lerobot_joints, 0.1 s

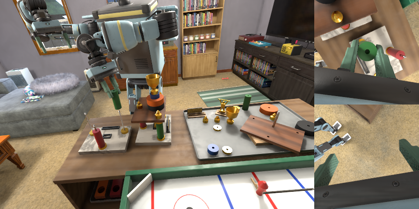R joints 110 66 -67 123 110 -98 -1, 361 -266 1200, 13 22 -97, 88 -47 1, 110. L joints 105 12 -97 83 77 -101 -46, 522 92 1034, 18 37 -91, 90 -43 0, 29. Torso joints 498. Base. Camera 1020 423 1301, -82 -25 -52, -23 97 -10
{"right_j1.pos": 109.7, "right_j2.pos": 66.2, "right_j3.pos": -66.8, "right_j4.pos": 123.3, "right_j5.pos": 109.6, "right_j6.pos": -97.8, "right_j7.pos": -0.5, "right_grip.pos": 100, "left_j1.pos": 105.4, "left_j2.pos": 12.2, "left_j3.pos": -97.2, "left_j4.pos": 82.6, "left_j5.pos": 76.6, "left_j6.pos": -100.6, "left_j7.pos": -46.1, "left_grip.pos": 26, "t1.pos": 498.0, "forward.pos": 0.0, "left.pos": 0.0, "turn_left.pos": 0.0}

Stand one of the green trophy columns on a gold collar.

{"right_j1.pos": 109.7, "right_j2.pos": 66.2, "right_j3.pos": -66.9, "right_j4.pos": 123.3, "right_j5.pos": 109.6, "right_j6.pos": -97.8, "right_j7.pos": -0.5, "right_grip.pos": 100, "left_j1.pos": 104.8, "left_j2.pos": 12.2, "left_j3.pos": -97.5, "left_j4.pos": 82.2, "left_j5.pos": 76.1, "left_j6.pos": -100.1, "left_j7.pos": -46.2, "left_grip.pos": 24, "t1.pos": 498.0, "forward.pos": 0.0, "left.pos": -0.1, "turn_left.pos": 0.0}
